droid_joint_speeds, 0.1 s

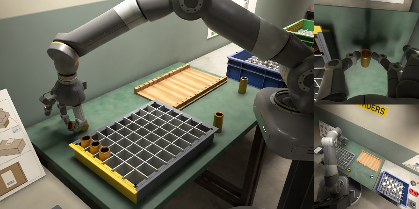R joints 3 55 3 65 -25 65 24, 784 -28 905, 8 -6 -99, 77 -63 10, 29, tips 0 -29 175, 30 106 169, 0 23 178, -30 103 173. Torso joints 768. Base. Camera 433 822 1501, 5 -86 -51, -100 -7 2

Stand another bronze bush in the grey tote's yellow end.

[0.05, -0.11, 0.00, 0.13, 0.01, -0.03, -0.04, 0.91, 0.000, 0.000, 0.000, 0.000, -0.010, 0.003, 0.000, 0.000, 0.000, 0.000, -0.013, 0.006, 0.000, 0.000, 0.000, 0.00]
